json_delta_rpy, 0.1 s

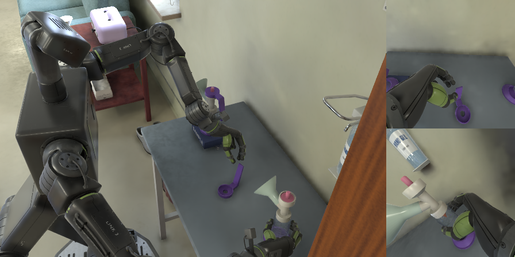R 623 -280 89, 40 87 -29, 91 -40 3, 44, tips 16 17 124, 24 76 125, 7 76 125, -10 42 56, -22 42 51. L 553 -8 107, 15 -58 -80, -85 -49 20, 20, tips 16 -29 124, 23 -64 126, 7 -65 125, -10 -40 66, -22 -39 59. Base. Camera 242 -893 1095, 13 73 -68, 98 -17 0

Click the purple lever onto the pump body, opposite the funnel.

{"right": {"position": {"x": 0.1, "y": 0.6, "z": -2.3}, "rotation": {"roll": 0.4, "pitch": 0.0, "yaw": -0.6}, "grip": 0.30}, "left": {"position": {"x": 0.7, "y": -1.0, "z": -1.4}}}
